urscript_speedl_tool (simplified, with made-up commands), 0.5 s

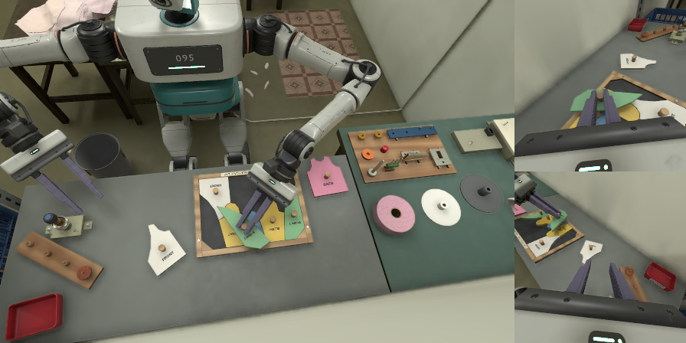R -373 646 235, 56 64 -52, -68 -1 -74, 44. L 5 728 203, -49 62 -61, -78 0 62, 16. Base. Camera 805, 5 89 45, 100 -5 0

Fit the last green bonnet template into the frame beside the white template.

right: speedl(in_tool([0.000, 0.000, 0.000, 0.00, 0.00, 0.00]), a=5)
right: rq_move(166)
left: speedl(in_tool([0.036, 0.129, 0.056, -0.56, 0.01, 0.45]), a=5)
left: rq_move(255)
set_base([0.000, 0.000, 0.000])
